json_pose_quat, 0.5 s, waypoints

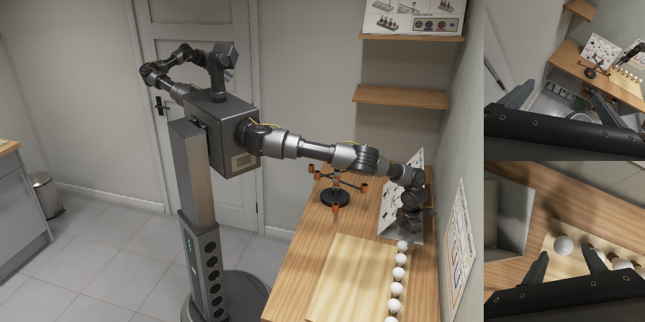R 503 -652 104, 0 0 -100, -37 -93 0, 63. L 388 508 519, 59 -59 -56, -64 -76 13, 110. Base. Camera -640 -1332 1186, 44 75 -50, 85 -53 -5
{"right": {"position": [0.503, -0.652, 0.104], "rotation": [0.000, -0.983, 0.186, 0.002], "gripper": 0.063}, "left": {"position": [0.388, 0.508, 0.519], "rotation": [0.215, 0.839, -0.273, 0.419], "gripper": 0.110}, "base": [0.000, 0.000, 0.000]}

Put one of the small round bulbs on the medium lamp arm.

{"right": {"position": [0.503, -0.649, 0.054], "rotation": [-0.001, -0.982, 0.190, -0.003]}, "left": {"position": [0.389, 0.508, 0.519]}}
